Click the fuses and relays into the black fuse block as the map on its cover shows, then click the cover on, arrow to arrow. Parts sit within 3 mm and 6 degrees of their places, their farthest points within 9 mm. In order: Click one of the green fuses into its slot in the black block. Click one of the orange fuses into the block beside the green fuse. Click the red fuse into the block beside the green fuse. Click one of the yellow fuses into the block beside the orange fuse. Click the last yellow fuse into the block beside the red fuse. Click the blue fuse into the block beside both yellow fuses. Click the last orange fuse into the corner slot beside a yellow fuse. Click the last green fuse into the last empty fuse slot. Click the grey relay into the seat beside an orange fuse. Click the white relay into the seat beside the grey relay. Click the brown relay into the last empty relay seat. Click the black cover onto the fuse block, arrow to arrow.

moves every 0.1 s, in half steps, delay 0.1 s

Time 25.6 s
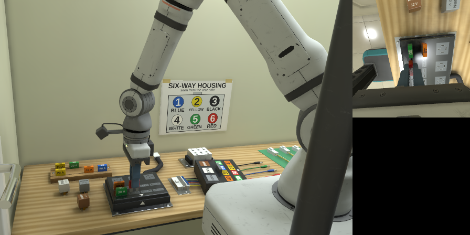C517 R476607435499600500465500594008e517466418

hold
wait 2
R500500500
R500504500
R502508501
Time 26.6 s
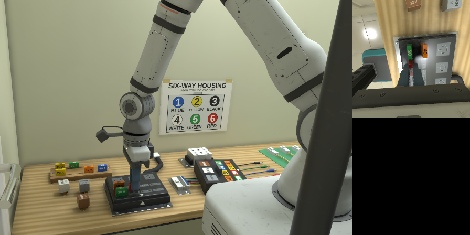C517 R476609435499600500465500594008e515467419

R500514500
R500516500
R500518500
R500522500
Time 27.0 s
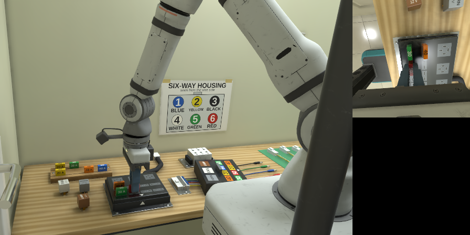C517 R476611435498600500465499594008e514468419

R500520500
hold
R500512500
R500508500
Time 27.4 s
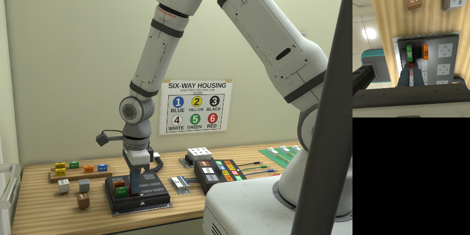C517 R476612435499600500465499593008e514469420

R500502500
R500498500
hold
hold
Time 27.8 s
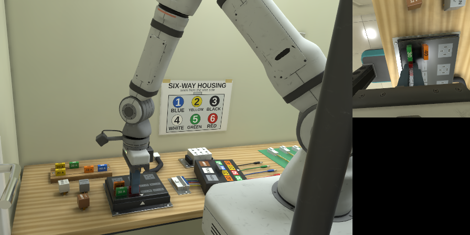C517 R476612435499600500465499594008e514469419

R500498500500500500516
hold
R500500500
hold
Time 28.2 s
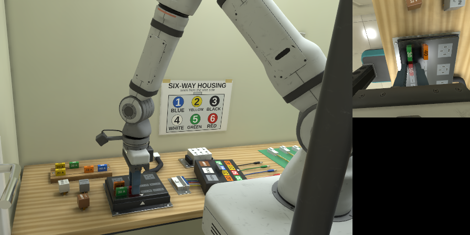C517 R476612435499600500465499593023e514469419

hold
hold
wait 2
R500484500
R497466501
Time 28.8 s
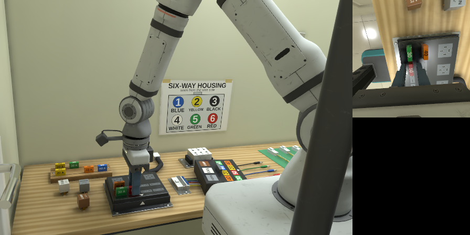C517 R476612435499600500465500594024e514469420

R488442505
R472432517
R442450534
R414478550
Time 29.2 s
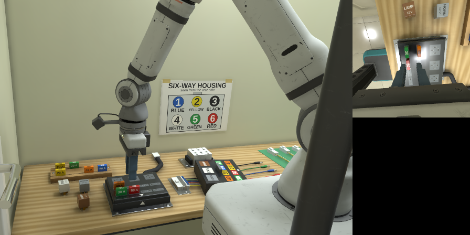C517 R472600438499600500465499593024e520464417

R398498559
R396500558
R399500558
R396500558500500500500
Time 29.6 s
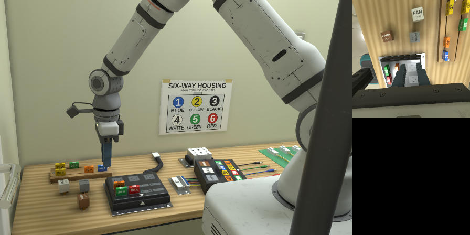C517 R452598449499600500464500593024e512471422

R396502558
R398502559
R398502559
R399506558
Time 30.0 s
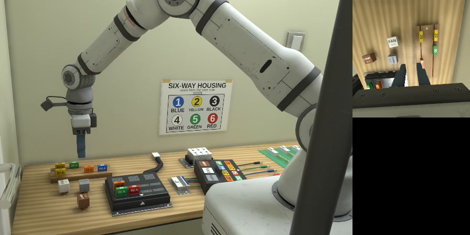C517 R431599461500600499464501593024e502485428

R410526550
R429546540502500501500
R457550527
R480542512
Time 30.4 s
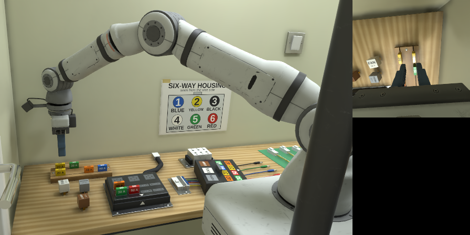C517 R414605471500600500464500593024e492507433

R495522502
hold
R500500500
hold
hold
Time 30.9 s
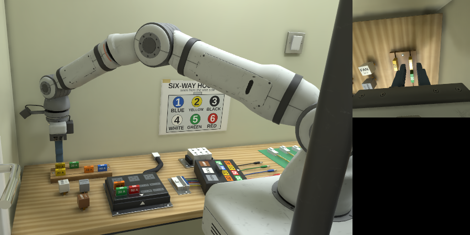C517 R413609471500600500464500593024e490513434

R501506498
R501514498
R501526498
R501532498
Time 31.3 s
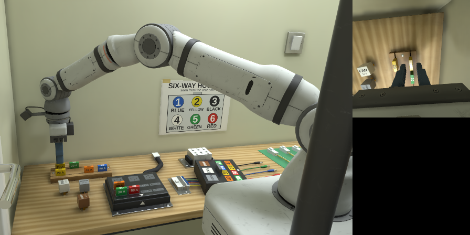C517 R413611471500600500464500593024e490514434

R500528500
R500518500
R500508500
hold
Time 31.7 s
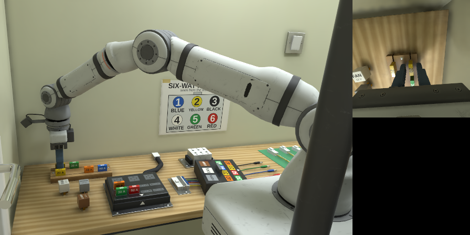C517 R413616471500600500464500593024e489517435

R500500500500500500476
hold
hold
hold
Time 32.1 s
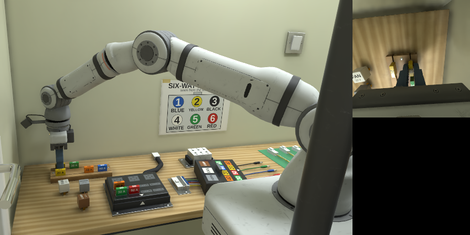C517 R413617471500600500464500593009e489518435

hold
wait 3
R500484500
R501468498
R504440497
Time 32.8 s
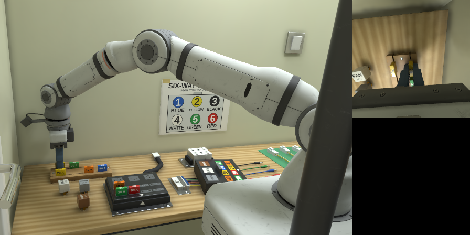C517 R413614471500600500464500593008e489516435

R509424496
R527412488
R550420476
R575446464
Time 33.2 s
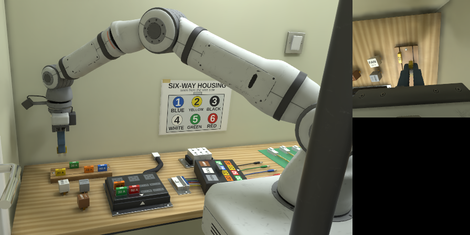C517 R417600469499600500464500593008e492505433

R592476455
R600494453
R600498453
R602498454
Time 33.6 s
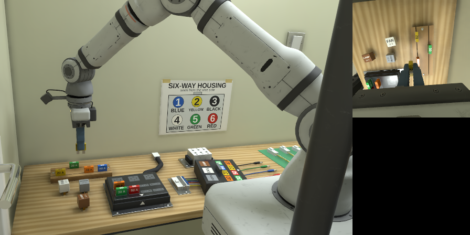C517 R435594461499600500464499593008e503484428

R601500451
R601500451
R601500451500500500500
R600504453
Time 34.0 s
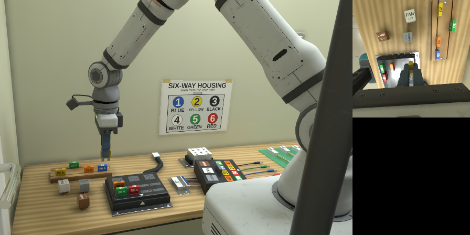C517 R456595451499600500464499593008e513471423

R594514456
R569540468498500499500
R540560481
R516560493
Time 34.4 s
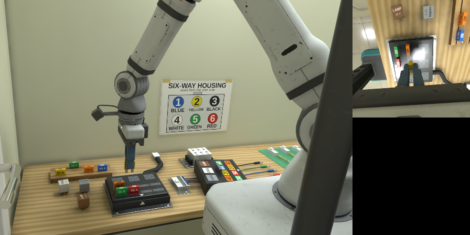C517 R472600443499600500465499593008e521464420

R504542497
R501520498
R500506500
hold
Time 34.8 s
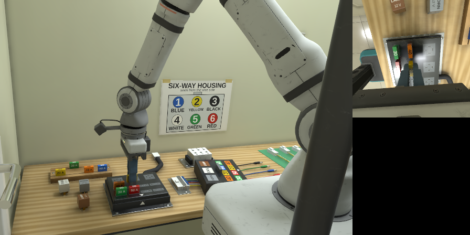C517 R474607443499600500465500594008e516468422

hold
R500502500
R498504499
R497508501
R500510500
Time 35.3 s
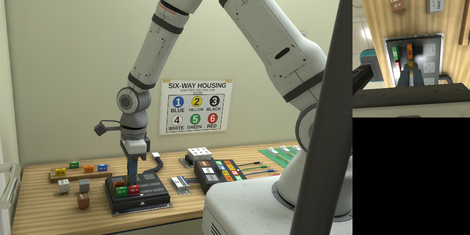C517 R473608443499600500465500593008e516469422

R500512500
R500512500
R500512500
R500516500
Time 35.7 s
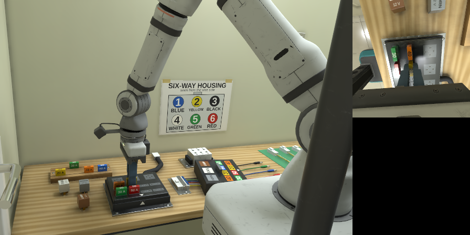C517 R473610443499600500465500593008e514470423

R500516500
R500520500
R500522500
R500524500
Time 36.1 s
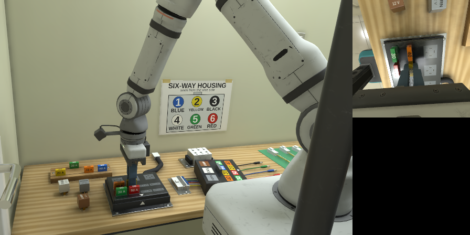C517 R473612443499600500465500593008e514471423

R500518500
R500512500
R500508500
R500502500
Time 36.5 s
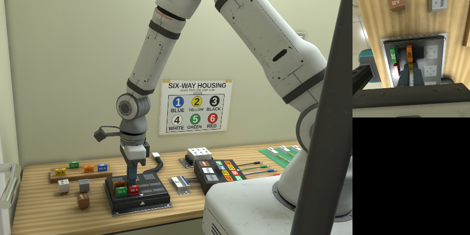C517 R473612443499600500464500593008e513471424

R500498500
hold
hold
R500498500500500500516
hold
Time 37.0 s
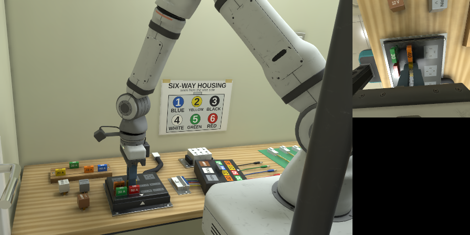C517 R473612443499600500464500593008e513471423

R500500500
R500500500
hold
hold
hold
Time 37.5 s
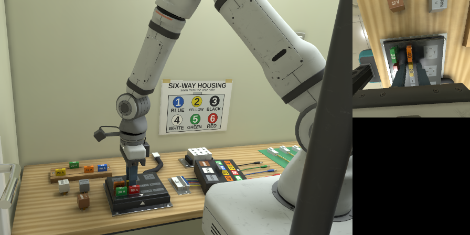C517 R473612443499600500464500593024e513471424

hold
R500486500
R497468501
R486446504
R469436510
R437454522
